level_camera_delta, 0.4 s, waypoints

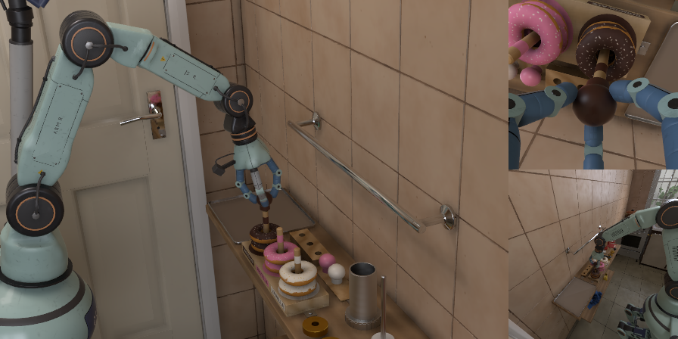R -27 736 1503, 22 98 -3, -3 4 100, 33, tips 0 -24 146, 22 12 146, -21 13 146. Base. Camera 903, -3 40 91, 100 7 0

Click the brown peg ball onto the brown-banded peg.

R498512500500500500486t500512495i484491492m515492493 B500500500
